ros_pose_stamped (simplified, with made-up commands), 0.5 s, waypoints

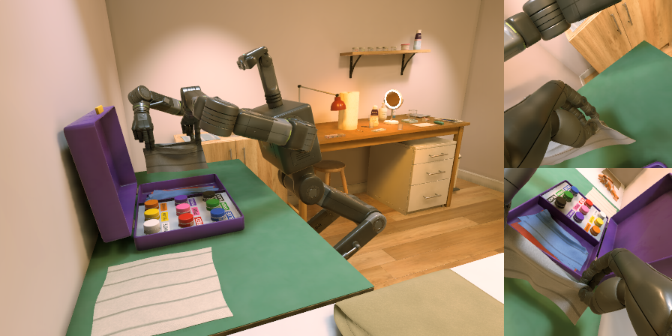R 591 -93 166, 0 0 -100, 1 100 0, 1, tips 16 39 123, 24 55 125, 6 54 124, -11 43 56, -22 42 51. L 404 -93 167, 0 0 -100, 0 100 0, 0, tips 15 -37 123, 25 -50 125, 3 -46 123, -10 -43 56, -21 -42 51. Base. Camera 549 1151 440, -28 -91 -31, -95 31 -4
right_pose: {position: {x: 0.5912, y: -0.0927, z: 0.1663}, orientation: {x: -0.003, y: -1.000, z: 0.000, w: 0.001}}
right_gripper: {position: 0.0006}
right_thumb: {thumb_x: 0.0162, thumb_y: 0.0390, thumb_z: 0.1230}
right_index: {index_x: 0.0238, index_y: 0.0555, index_z: 0.1248}
right_middle: {middle_x: 0.0058, middle_y: 0.0536, middle_z: 0.1244}
right_ring: {ring_x: -0.0105, ring_y: 0.0427, ring_z: 0.0559}
right_little: {little_x: -0.0220, little_y: 0.0417, little_z: 0.0507}
left_pose: {position: {x: 0.4044, y: -0.0928, z: 0.1672}, orientation: {x: 0.001, y: 1.000, z: 0.000, w: 0.001}}
left_gripper: {position: 0.0000}
left_thumb: {thumb_x: 0.0151, thumb_y: -0.0373, thumb_z: 0.1230}
left_index: {index_x: 0.0252, index_y: -0.0496, index_z: 0.1251}
left_middle: {middle_x: 0.0026, middle_y: -0.0464, middle_z: 0.1235}
left_ring: {ring_x: -0.0097, ring_y: -0.0426, ring_z: 0.0564}
left_little: {little_x: -0.0215, little_y: -0.0419, little_z: 0.0513}
base: {forward: 0.0000, left: 0.0000, turn_left: 0.000}

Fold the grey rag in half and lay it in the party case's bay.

right_pose: {position: {x: 0.5925, y: -0.0721, z: 0.1463}, orientation: {x: -0.003, y: -1.000, z: 0.000, w: 0.001}}
right_gripper: {position: 0.0000}
right_thumb: {thumb_x: 0.0175, thumb_y: 0.0558, thumb_z: 0.1162}
right_index: {index_x: 0.0216, index_y: 0.0458, index_z: 0.1209}
right_middle: {middle_x: 0.0051, middle_y: 0.0446, middle_z: 0.1197}
right_ring: {ring_x: -0.0099, ring_y: 0.0419, ring_z: 0.0569}
right_little: {little_x: -0.0214, little_y: 0.0414, little_z: 0.0507}
left_pose: {position: {x: 0.4010, y: -0.0707, z: 0.1472}, orientation: {x: 0.000, y: 1.000, z: 0.000, w: -0.002}}
left_thumb: {thumb_x: 0.0171, thumb_y: -0.0559, thumb_z: 0.1154}
left_index: {index_x: 0.0209, index_y: -0.0392, index_z: 0.1205}
left_middle: {middle_x: 0.0051, middle_y: -0.0401, middle_z: 0.1186}
left_ring: {ring_x: -0.0098, ring_y: -0.0428, ring_z: 0.0562}
left_little: {little_x: -0.0212, little_y: -0.0416, little_z: 0.0515}
base: {forward: 0.0006, left: 0.0000, turn_left: 0.000}
